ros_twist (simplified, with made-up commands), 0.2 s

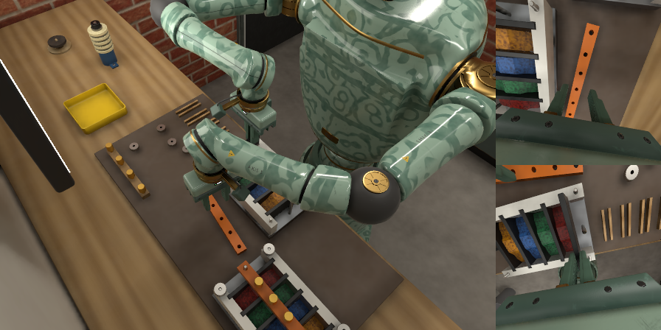R 362 -92 912, -1 0 -100, -1 -100 0, 7. L 532 -22 884, 0 0 -100, 99 -14 0, 38. Base. Camera 737 325 1597, -37 -43 -82, -76 65 1

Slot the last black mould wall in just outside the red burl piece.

right_twist: {linear: {x: 0.003, y: 0.000, z: -0.037}, angular: {x: 0.00, y: 0.00, z: 0.00}}
right_gripper: {position: 0.000}
left_twist: {linear: {x: 0.002, y: 0.000, z: -0.113}, angular: {x: 0.00, y: 0.00, z: 0.00}}
left_gripper: {position: 0.038}
cmd_vel: {linear: {x: 0.000, y: 0.000}, angular: {z: 0.00}}
